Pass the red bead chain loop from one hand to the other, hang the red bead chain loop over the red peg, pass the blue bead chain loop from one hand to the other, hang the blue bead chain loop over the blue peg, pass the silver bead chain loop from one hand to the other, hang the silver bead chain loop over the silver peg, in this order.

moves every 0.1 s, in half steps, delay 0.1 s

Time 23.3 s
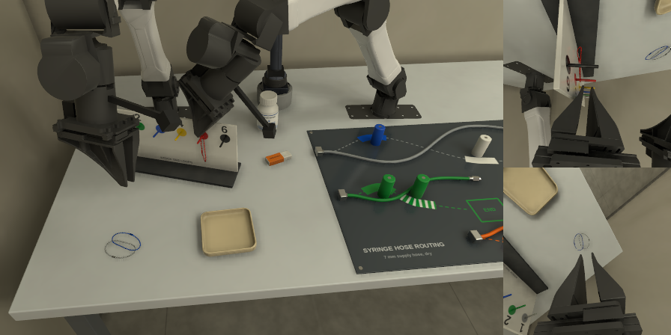C542 R449599351490594466474465410016 L470608399431571514463482409012

R500522506511492496500 L507502495509506494500
R499528509513490495500 L506494487
R494532511515488494500 L494482474506506504500
R491534510517486493500 L493472460504502511500
R487542511520486492500 L496440450503496529500
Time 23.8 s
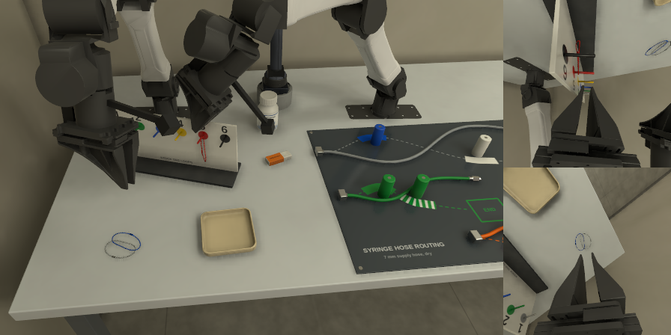C542 R449602351492595468475467409016 L469604397431570515462482409012

R484552513525484492500 L499408447500492545500
R482556514527484492500 L508406454501488551500
R479558512527484492500 L520404469501486553500
R479560512525484492500 L527400481502488555500
R477562513525484492500 L527404487500490556500
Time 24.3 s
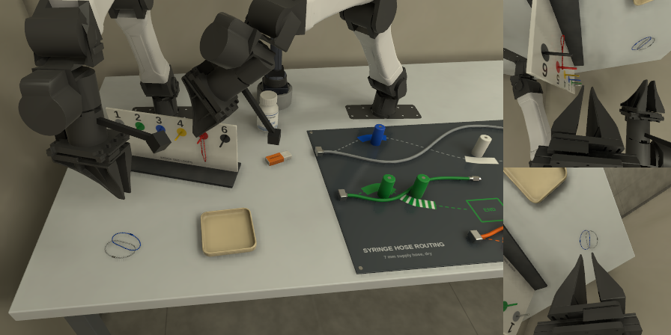C542 R445610353495598480480479404016 L472600389421560512470480407012

R478564511522484491500 L530416488501490553500
R479566506520486492500 L532432488504490550500
R483572505519488493500 L534440489506490547500
R486578503517490493500 L536442488505490545500
R493574503514492492500 L538442492504490543500
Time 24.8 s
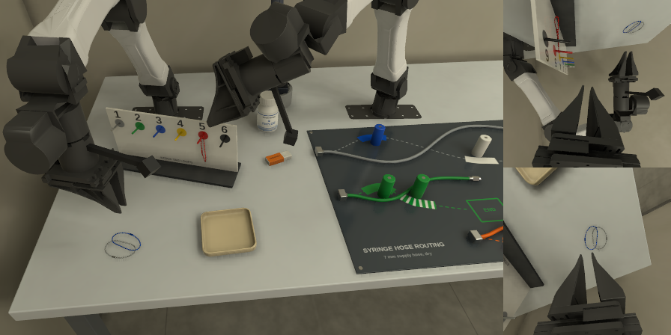C542 R440621354498600492485492401016 L480592387409540507483478404012

R494568502510492494500 L536444494503492540500
R497560503509494494500 L533448498503492535500
R497554508509496494500 L530458501503494529500
R497546508 L527472504504496520500
R498538507507498495500 L524482506503498512500
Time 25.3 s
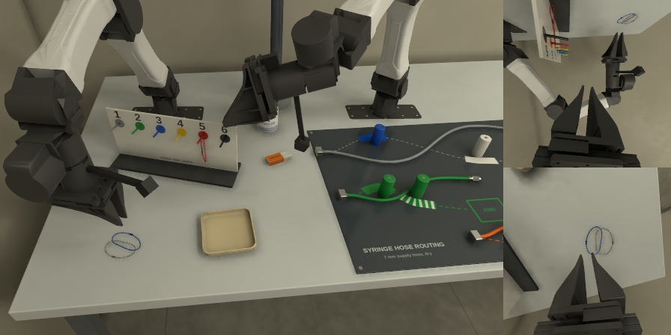C542 R439630355500600499487499401016 L487590385403525501494480402012

R500532506
L511482506500500506500
hold
hold
R497530499504502500500
R495538493502506506500
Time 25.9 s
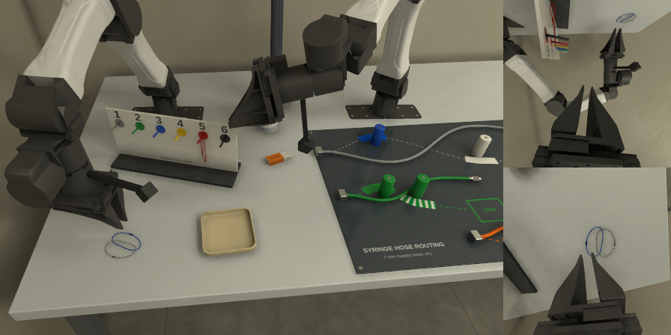C542 R438632355500600500487500401016 L489591385402522500496482402012

R495552493503508507500
R494562496504510509500
R494564502
R498562505507506506500
R500554504
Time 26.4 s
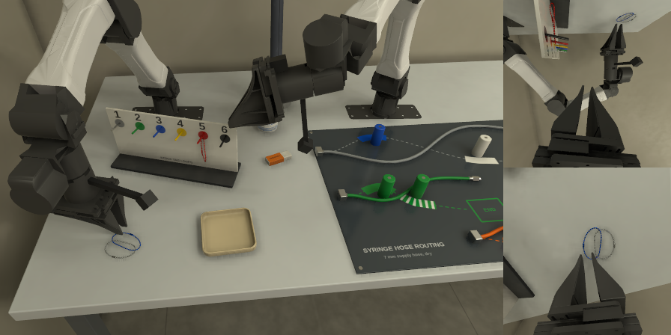C542 R438636354498600500485499401016 L489590385402522500496482402012

R500546504505502502500
R500540504505502502500
R501538508
hold
hold
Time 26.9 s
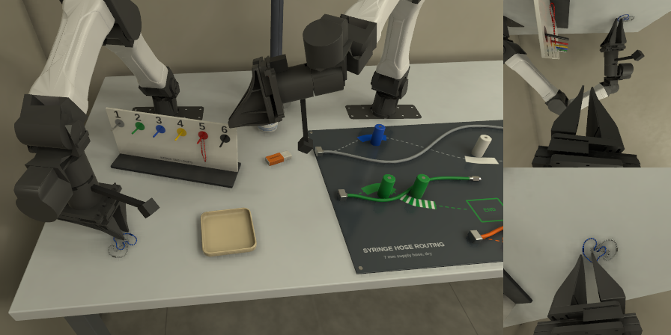C542 R438640355497600500484500401016 L489590385402522500496482402012

R501538508507502502484
hold
hold
hold
R502536521
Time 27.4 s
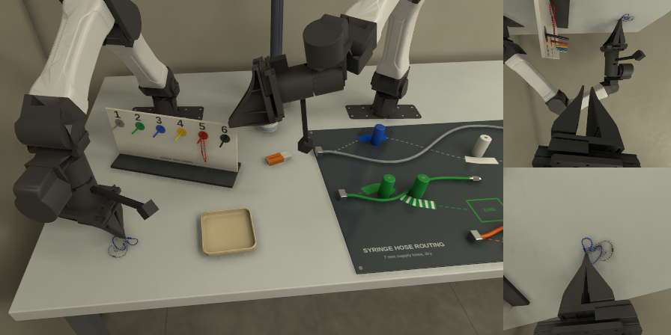C542 R438640353497600498484497401000 L489590385402522500496482402012

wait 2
R505510513503496501500
R509484507496492500500
R514472514493488498500
R520462524492486497500
R523450538492484497500
R525440546492484495500
R525432548492482495500
R525432548492482495500
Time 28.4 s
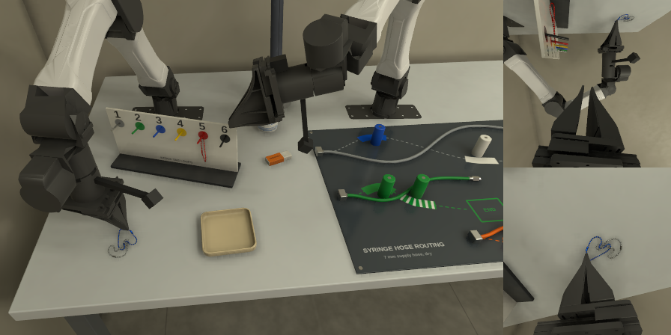C542 R439636357497600497488497401000 L489590385402522499496482402012

R525436546493482494500
R527440547493482494500
R528440545495482493500
R529438540493482494500
R526430528490482495500
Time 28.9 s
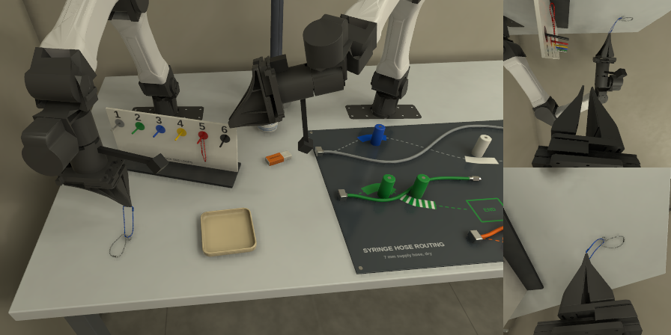C542 R441626363499600491495491401000 L489590385402522499496482402012

R524428518488484496500
R522436513488486496500
R518448508489490498500
R516460502
hold
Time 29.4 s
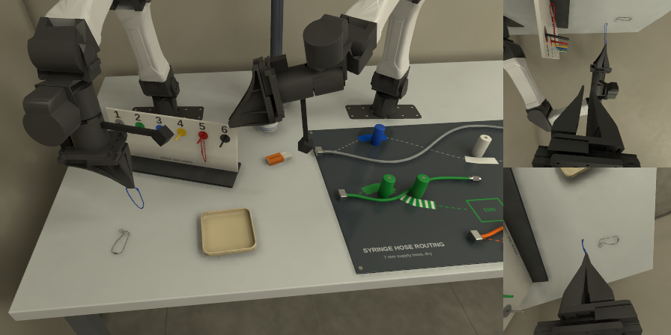C542 R444617366500599486500486401000 L489590385402522499496482402012

hold
hold
hold
hold
hold
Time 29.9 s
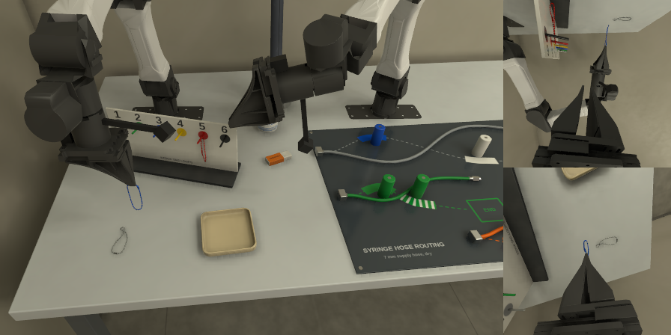C542 R444617366500599485501485401000 L489590385402522499496482402012

hold
hold
hold
hold
hold
